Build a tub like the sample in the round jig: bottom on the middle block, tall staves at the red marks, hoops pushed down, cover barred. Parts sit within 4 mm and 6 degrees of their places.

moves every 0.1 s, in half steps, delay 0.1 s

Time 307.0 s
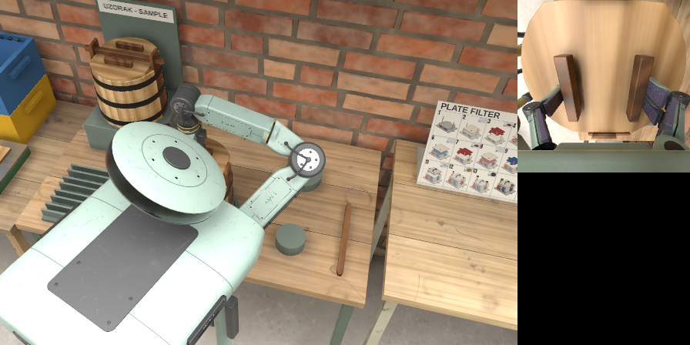C549 R460791506500600500522500597111e542754476

R500498500
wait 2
R500508500
R500520500497500500500
R500524500
R500518500
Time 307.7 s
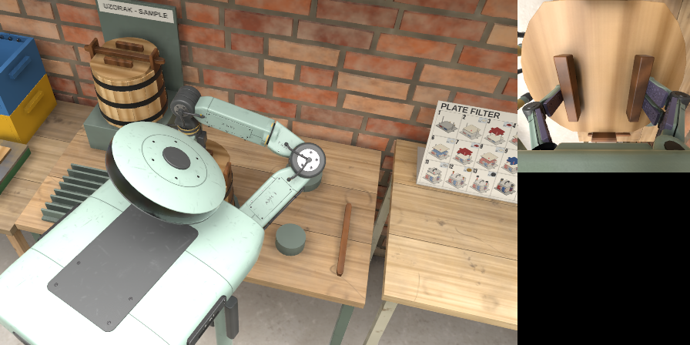C549 R460793506501600500522500597111e542755477

R502514499
R502512499
R500512500
R500510500
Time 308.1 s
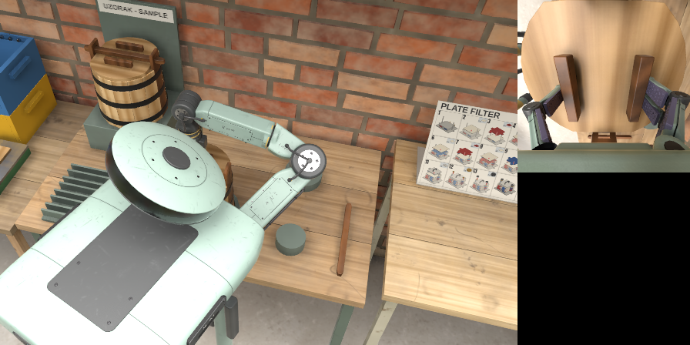C549 R460797506500600499522501597111e543757477

R500506500
R500502500500500500510
hold
hold
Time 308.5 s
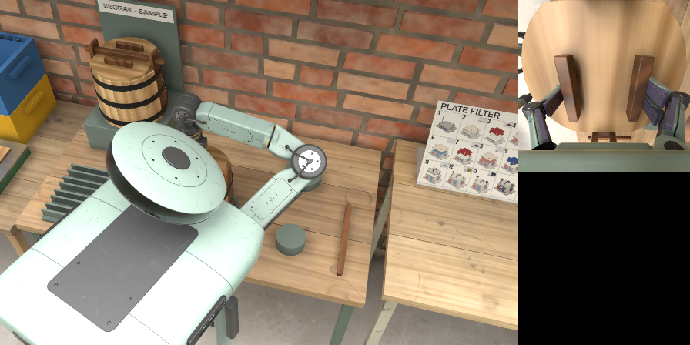C549 R460799506500600499522501597113e543758477

hold
R500498500
R500482500
R500462500
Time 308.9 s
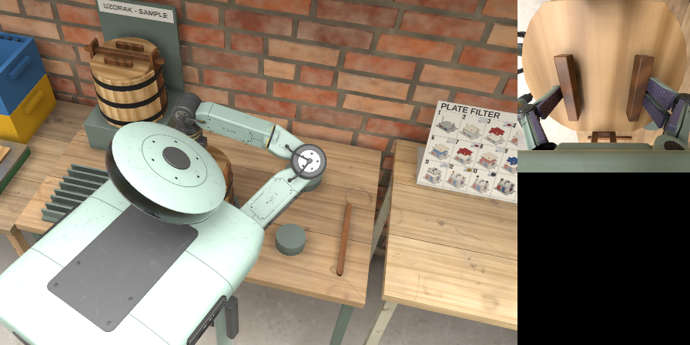C549 R460799506501600499522501597120e543758477

R500442500
R500434500
R500444500
R504462499500500500460
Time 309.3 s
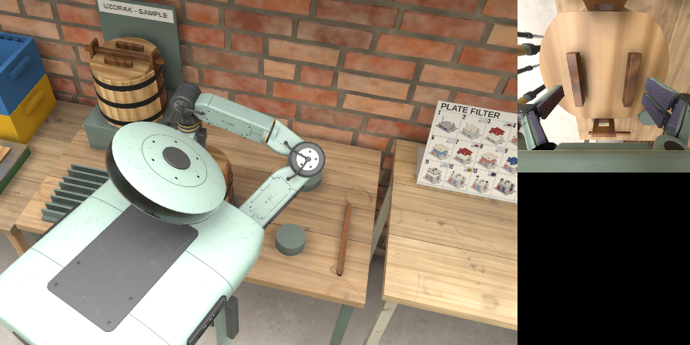C549 R460789506500600499522501597120e541753476

R527480503500508500460
R556488507500518497460
R590492510499528496460
R611490510499534496460
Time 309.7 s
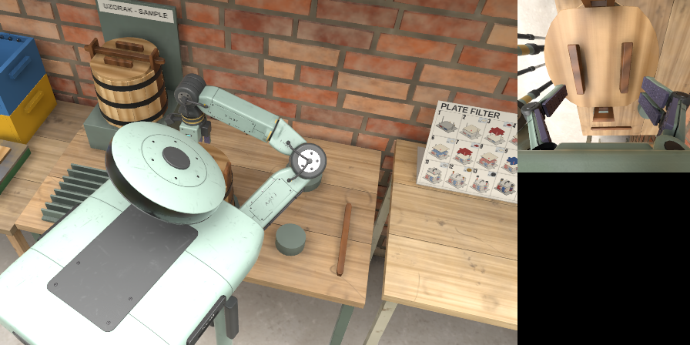C549 R466783507501600499528501596109e543752472

R625490511499538496460
R628490511498538494460
R630494513496540495460e531496416
R632496513496540495461e521486414
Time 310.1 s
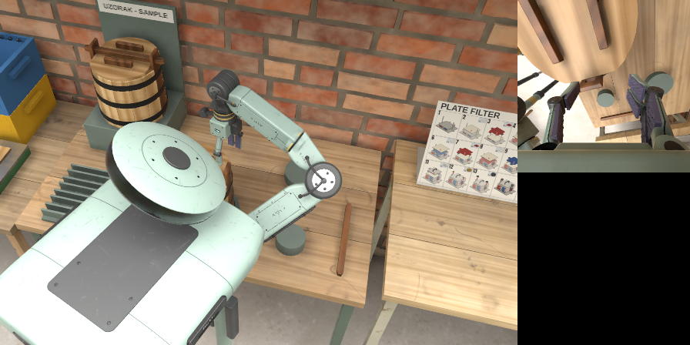C549 R490781509503600498551501586073e553756458

R631498512498540494500e515492429
R628498511498540494500e512502450
R632500513495540494500e508498457
R630500513496538495500e502490462
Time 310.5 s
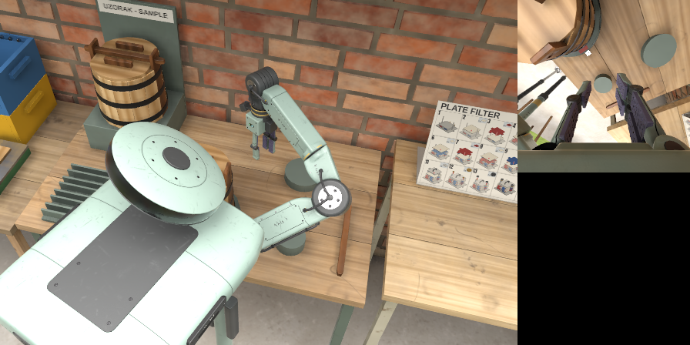C549 R517780511504600494574501568037e557755443

R630500513498540494500e497484469
R630504513498542494500e495486478
R625520511496542495500e499498493
R621538512496540495500
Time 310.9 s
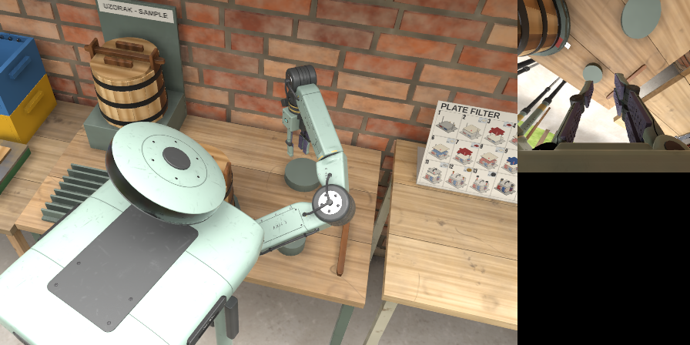C549 R543781513504599490590501545034e557753437

R607566511496536495500
R591590511496532495500
R573606508497528497500
R562612508497524497500
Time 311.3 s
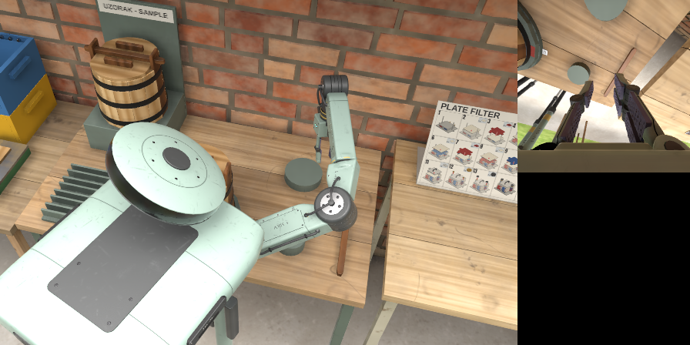C549 R565793515502599485598501520034e559758438

R556618507497524497500
R555620508499524498500
R555618508499524498500e509532508
R558620506499524498500e508532512
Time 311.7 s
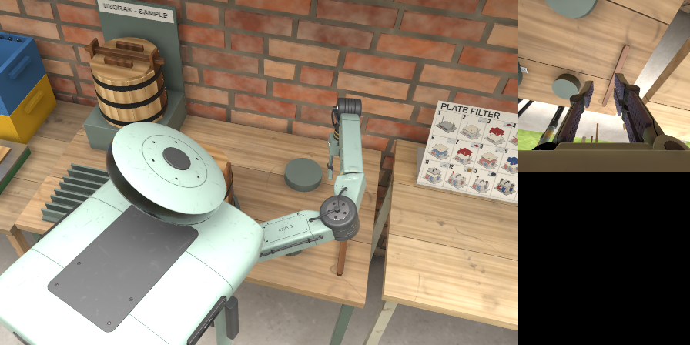C549 R577816516500599483600501502034e563769439

R556614507499524498500
R552610505499524498500
R542590506499520498500
R531566505499514498500
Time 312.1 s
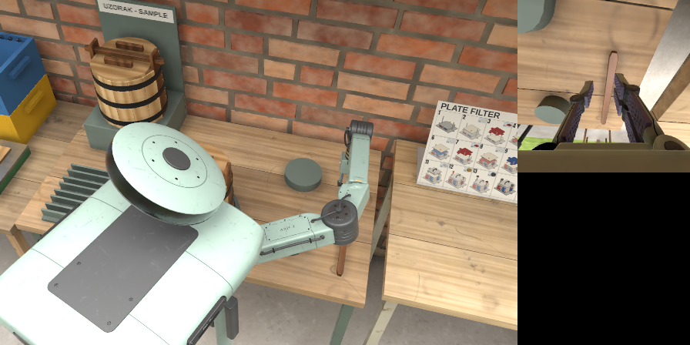C549 R589839517496598481599501485034e565778442

R517536504
R507514502500502497500
hold
hold
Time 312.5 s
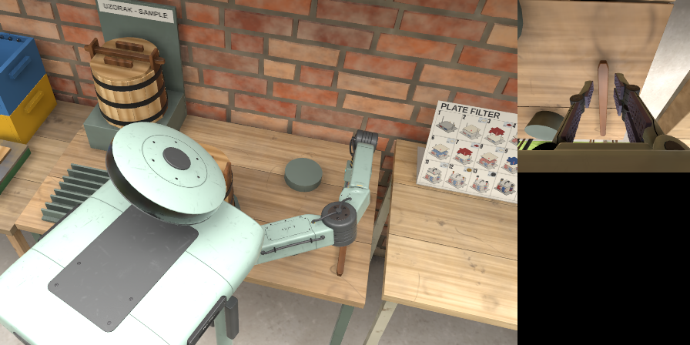C549 R593849518495598480598500478034e565783445

hold
R499514498503500500500
R497528497
R499538496
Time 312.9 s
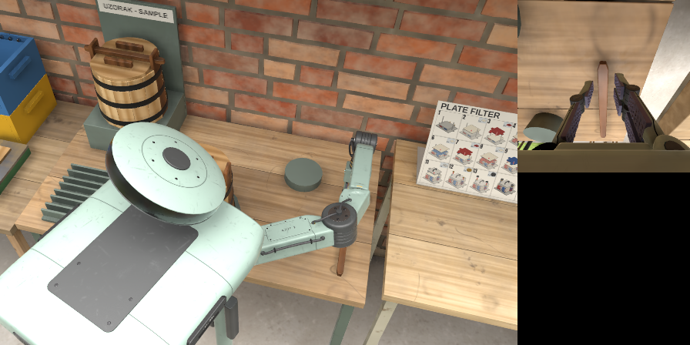C549 R593850517496598482598500478034e565783444

R499536496
R499530496
R499524496
R497514497
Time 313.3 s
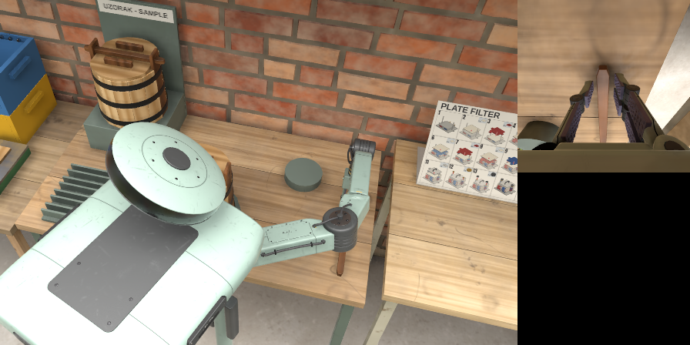C549 R593857517496598482598500478034e566786443

hold
hold
R500498500500500500466
hold
hold
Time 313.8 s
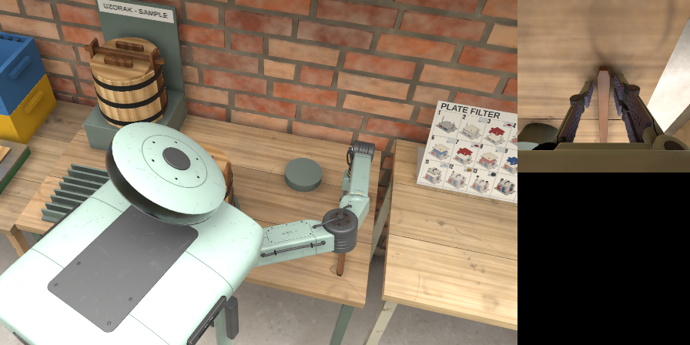C549 R592858516496598482598500478034e566787442

hold
hold
hold
R501498502
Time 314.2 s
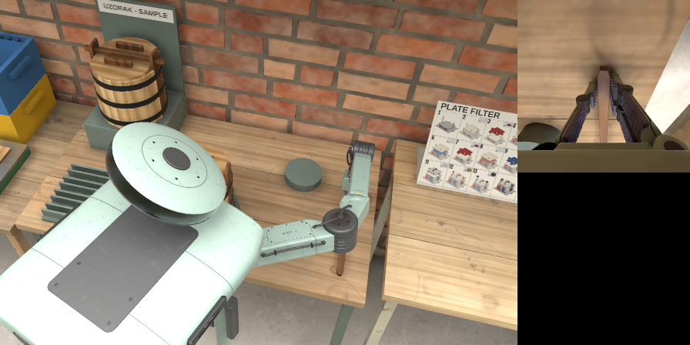C549 R592858516496598482598500478020e566787442

R503484503
R502466506
R502448509
R502440511
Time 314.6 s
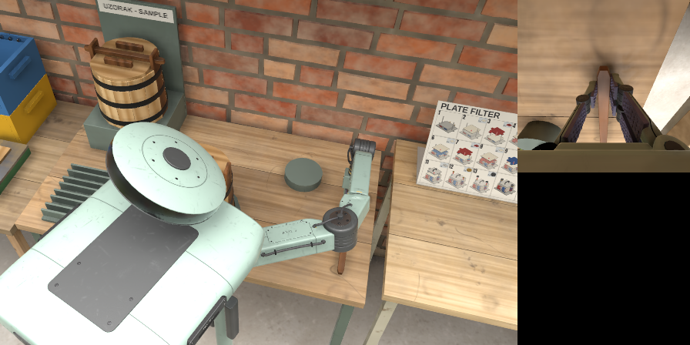C549 R593855517496598482598500478020e566786443

R502444511
R501458510
R501476504
hold
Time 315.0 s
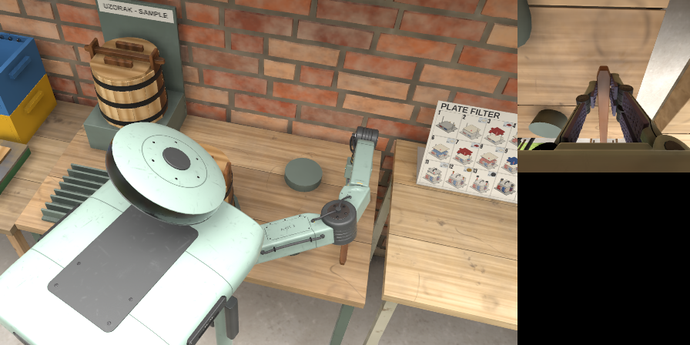C549 R593844519496598482598500478020e565781445

R500498500
hold
hold
R499480496498514501500
R497456490498532501500
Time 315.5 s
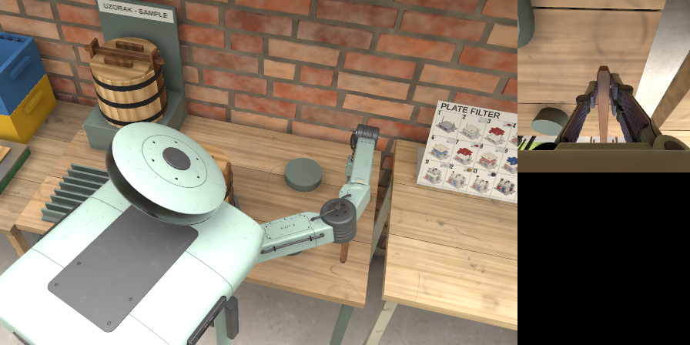C549 R593843519496598482598500478020e565780445

R495426478500552500500
R490408467499564498500
R485398455497572500500
R478400450498572501500
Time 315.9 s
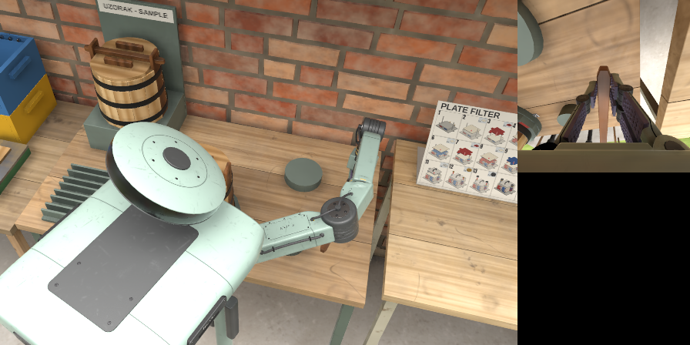C549 R592830515490598484585500448020e564773441

R472398443498574501500
R464398436498574501500
R451398434498572501500
R437406430500572503500e468442404
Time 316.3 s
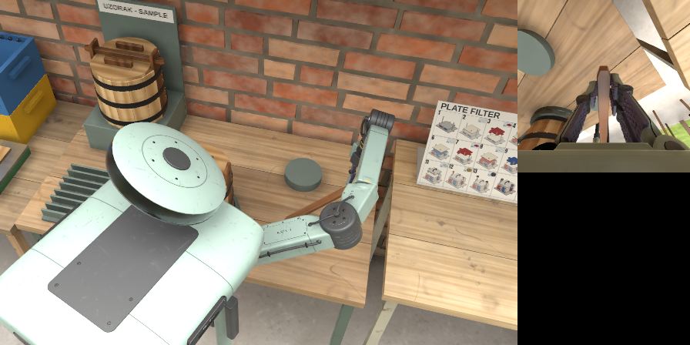C549 R586810504484598491549500413020e561762427

R416428424498574504500e474478390
R405454420498574504500e483516385
R413478432498562504500e489532404
R427490452500544503500e485518431
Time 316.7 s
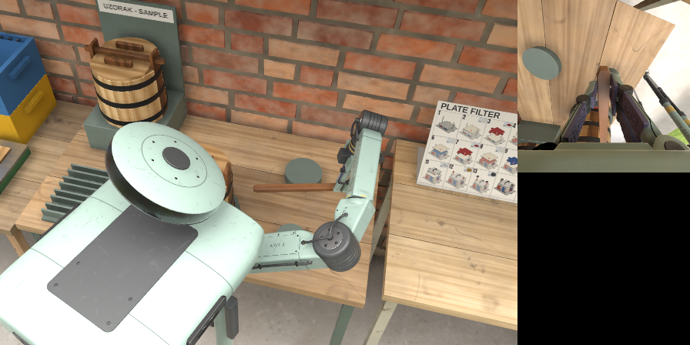C549 R571794489482598500499500400020e555756406

R448498479498522504500
R462500496
R471500503498502501500e503504500
R475500505e506512500
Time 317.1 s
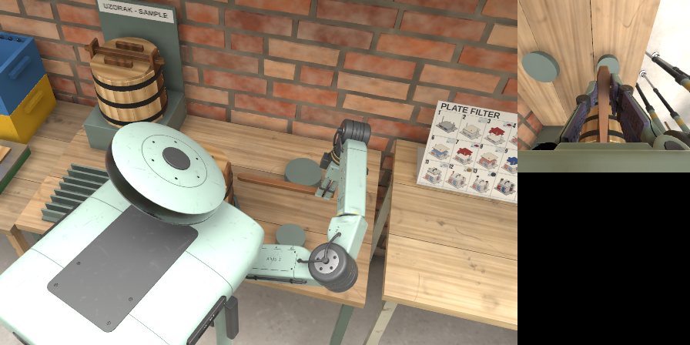C549 R559793483481598504478499402020e553757396

R484500503501500502500e506512500
R491500502
hold
hold
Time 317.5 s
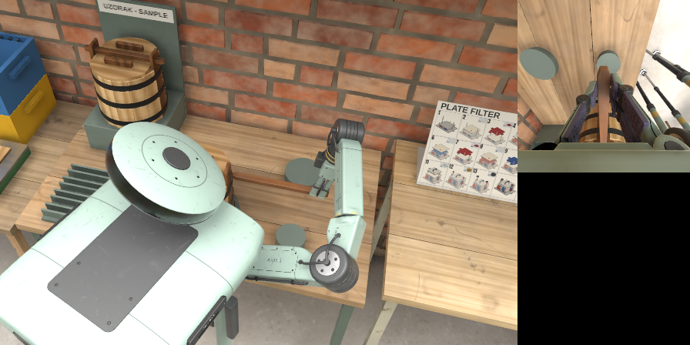C549 R556793484481598504477500403020e554759396

hold
R496502501
R490502503
R490502503
R490500503
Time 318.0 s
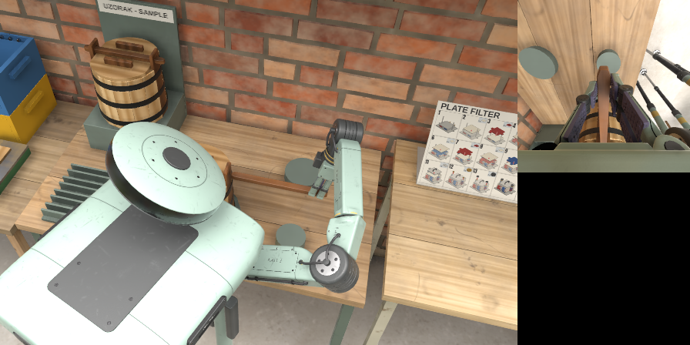C549 R555794484481598504477499403020e554759396

R491500502
R491500502
hold
hold
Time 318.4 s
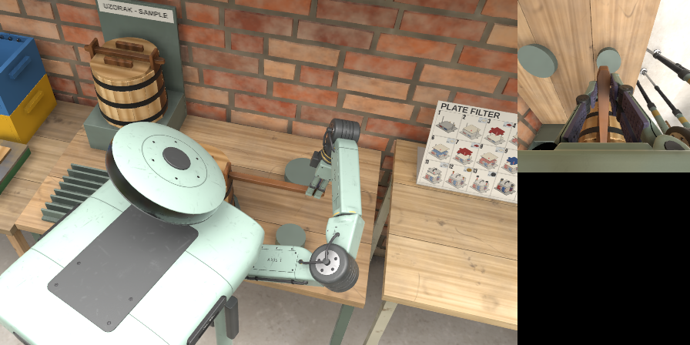C549 R553794485481598504478500403020e554758396

R498498501
hold
hold
hold
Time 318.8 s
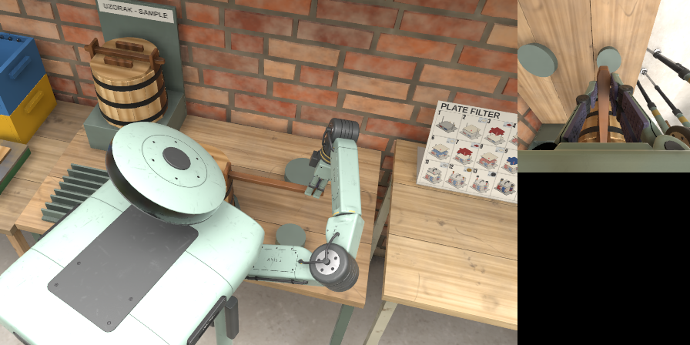C549 R552794485481598504478500403020e554758396

R483500502
R461498507
R437498512e501496507
R422498517500500500500e513512518
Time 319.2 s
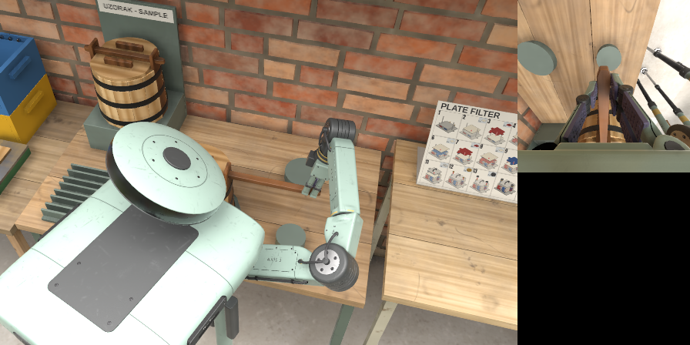C549 R549794486481598504477500403020e553757396

R412500520e515510527
R405500521e506492529
R399500523e502480533
R396500523e512496548
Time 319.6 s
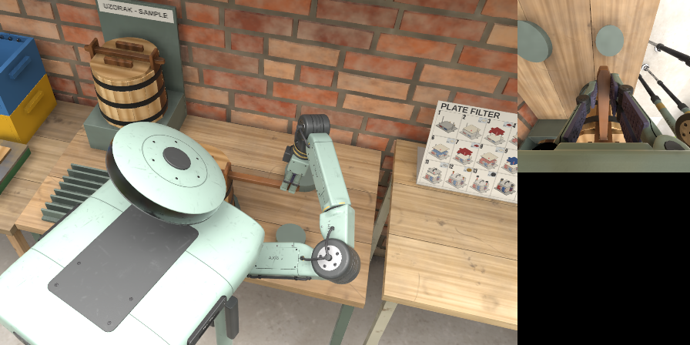C549 R532793490482598504477500403020e555757401

R399498523e517504557
R403500522e522512568
R416498519e514504562
R434500515501500502500e505494546
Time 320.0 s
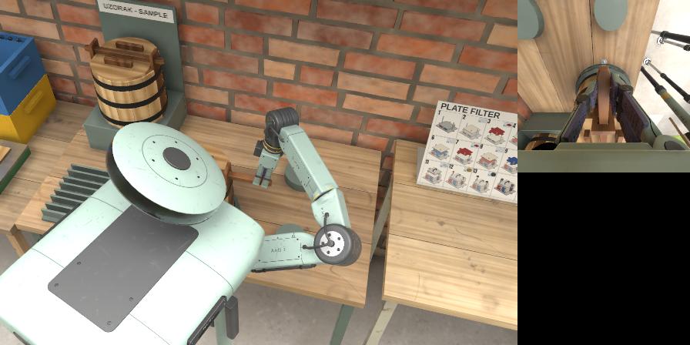C549 R511793494482598504477500403020e557756412

R462500508
hold
hold
R500500500
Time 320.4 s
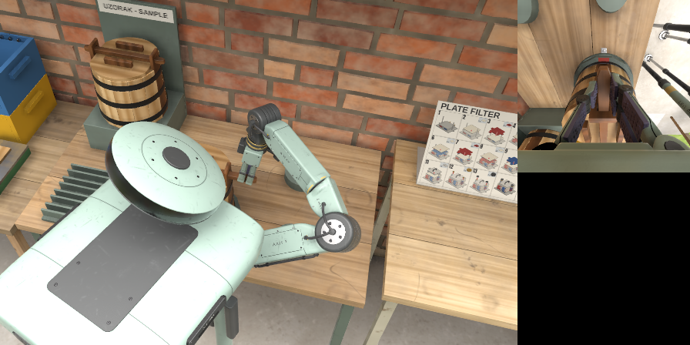C549 R502793496482598504477500403020e558755418

hold
hold
hold
R496500501
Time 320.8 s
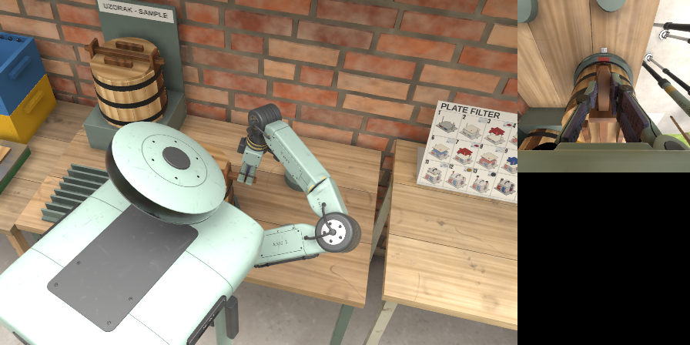C549 R502793496482598504477500403020e558755418

R491498502
R490498503e502504511
R491500502e507514518
R491500502e511520519
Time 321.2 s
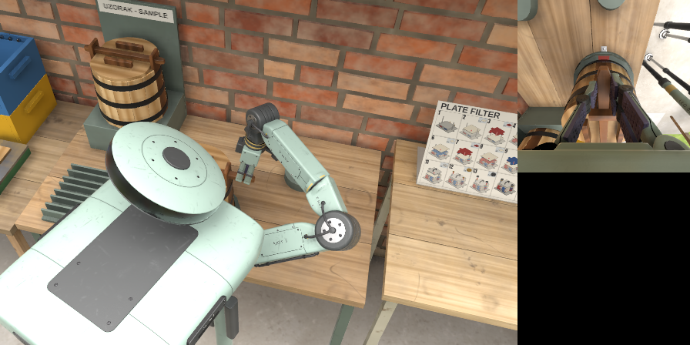C549 R500793497482598504477500403020e558755419

R491500502e510516518
R493500501e506510513
hold
hold
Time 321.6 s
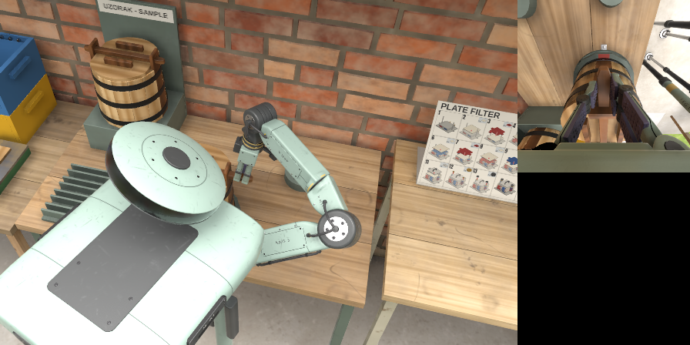C549 R499793497482598504477500403020e559758423

hold
R491500502
R484500503
R483500504
R484500503500500500513
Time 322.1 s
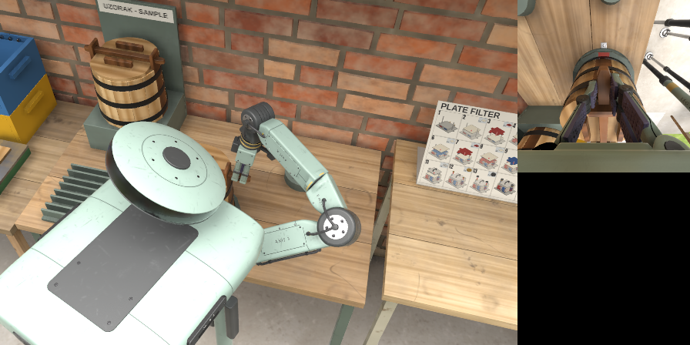C549 R497794497482598504477500403020e559757424

R491500502
hold
hold
hold
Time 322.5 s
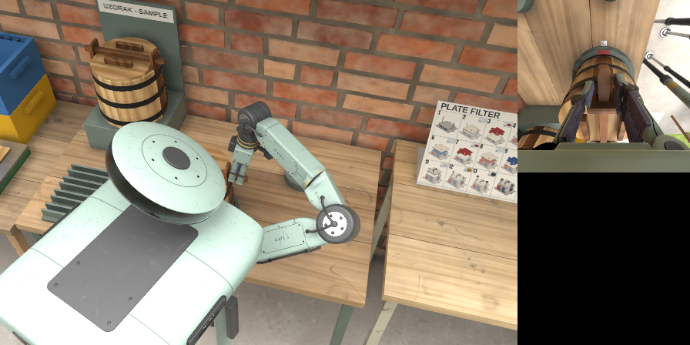C549 R495794498482598504477500403033e559756425

hold
R503500500
R519502497498500494500
R538502492497500487500
R555504487496500480500
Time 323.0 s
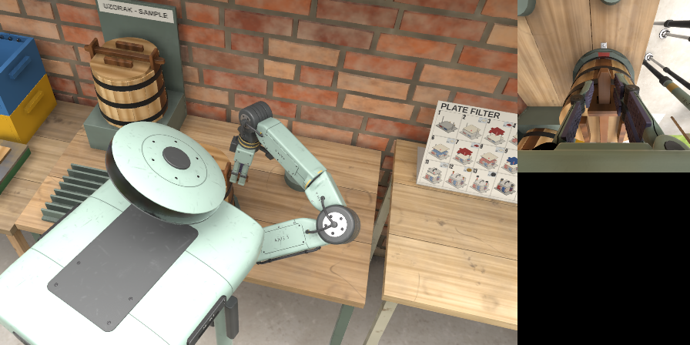C549 R498794498484599503477500403033e559756425

R561504485495500478500
R553504489494500481500
R538502492497500487500e498498491
R519502497498500491500e500500497
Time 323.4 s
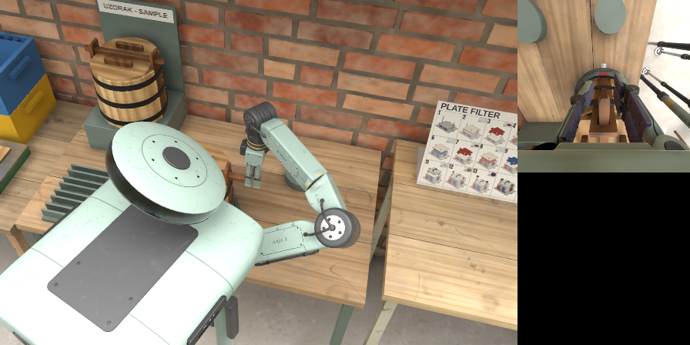C549 R509794495497600500477500403033e557754421

hold
R500500500
R500500500500500500467
hold
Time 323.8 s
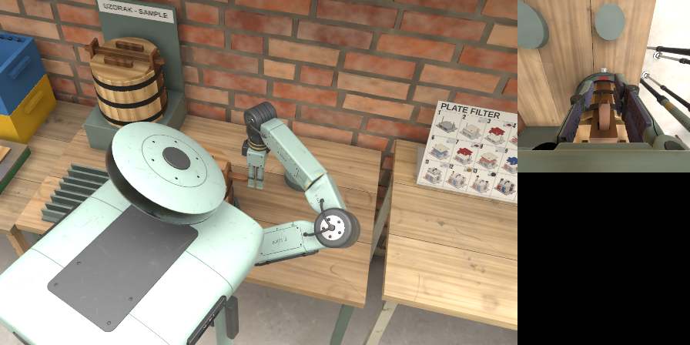C549 R510795495500600499477499403033e557754420

hold
hold
hold
hold
hold
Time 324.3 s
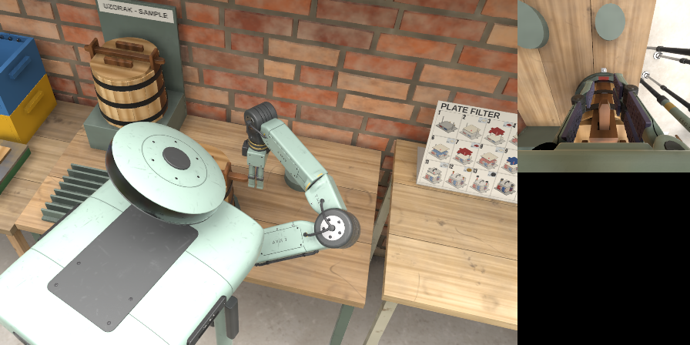C549 R510795495500600500477500403028e557754420

hold
hold
hold
R498500501
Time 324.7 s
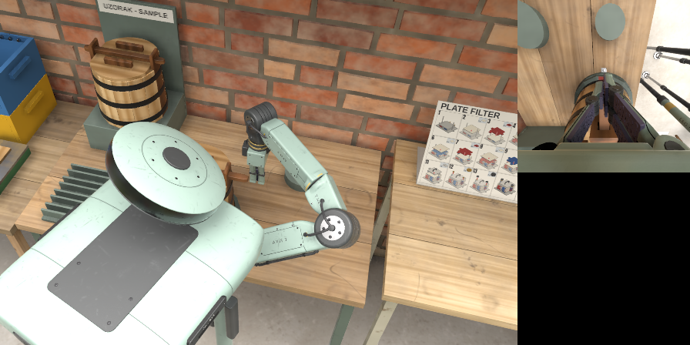C549 R510795495500600500477500403000e557754420

R494500508
R489500515
R483500514
R480500507
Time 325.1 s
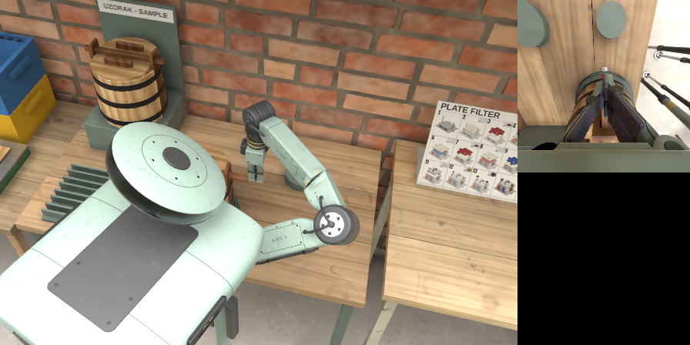C549 R509795497500600499477499403000e557753422

R477500504
R478500505
R478500505
R483500504
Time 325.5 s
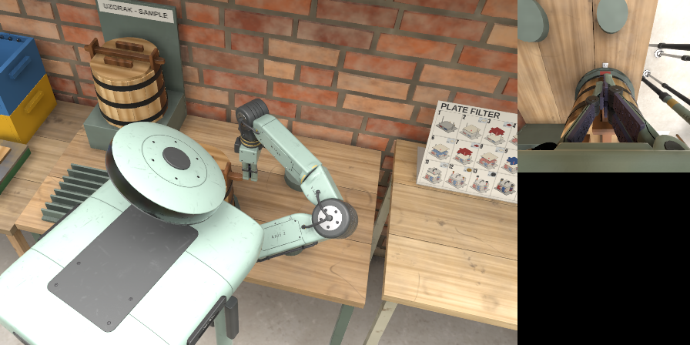C549 R504795498500600500477500403000e556751425

R489500502
R497500500
R513498497
R530492492500500500540
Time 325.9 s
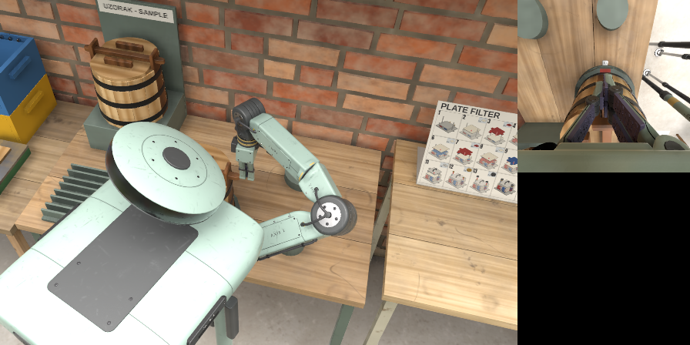C549 R502795498500600500477499403000e555749427

R542474490500500500540
R546454489500500500540e505510478
R549438490500500500540
R549434490500500500540
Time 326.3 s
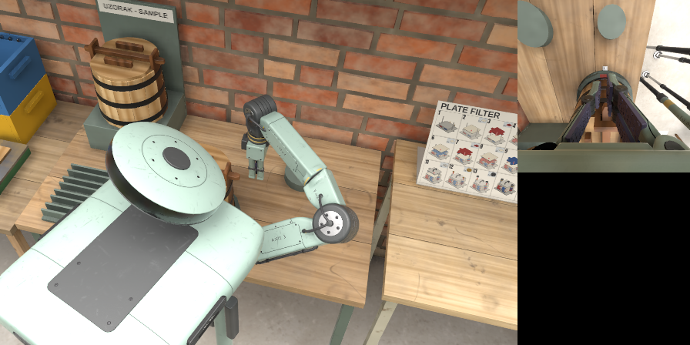C549 R511788496499600500477500403013e556751422

R540442492500500500540
R529460494499500498534
R516480497499500498500
R506492498
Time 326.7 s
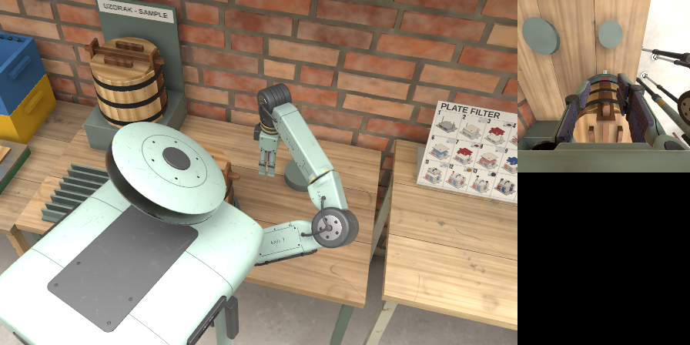C549 R518778494499600500477500403049e555750419

R500498500
hold
hold
hold
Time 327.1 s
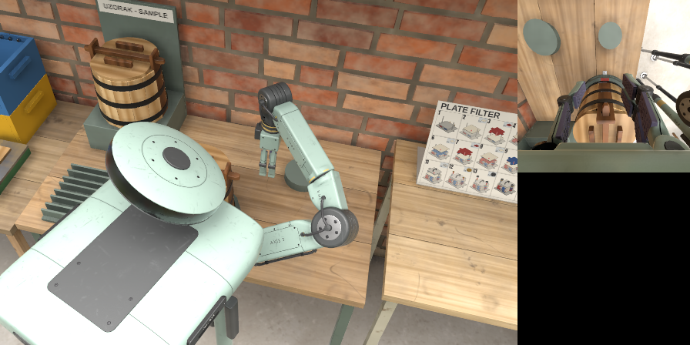C549 R519777494499600500477500403060e555750419

hold
hold
hold
hold
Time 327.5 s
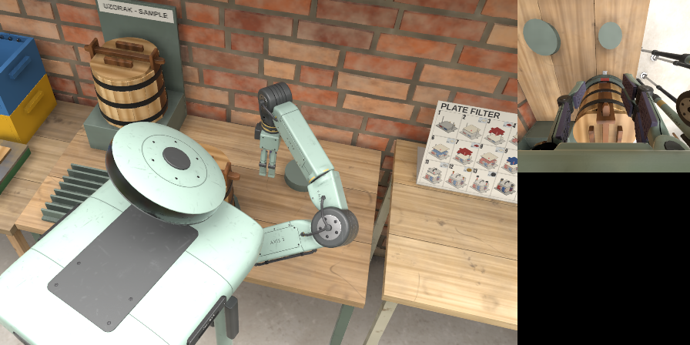C549 R519777494499600500477500403060e555750419

hold
hold
hold
hold
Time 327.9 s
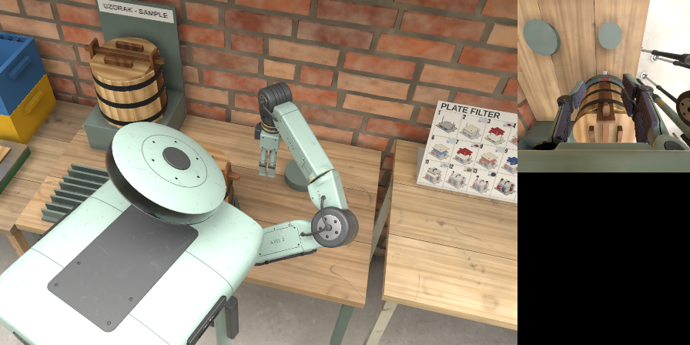C549 R519777494499600500477500403060e555750419

done
